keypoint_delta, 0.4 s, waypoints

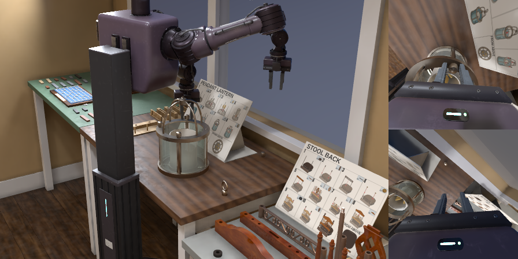R 343 623 1990, 0 100 0, 96 0 -27, 32. L -32 790 2070, 0 100 0, 99 0 11, 30. Base. Camera 990, 0 38 92, 100 0 0

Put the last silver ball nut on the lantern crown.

R500500500501499499501499499 L500500500474501538525500461 B500500501
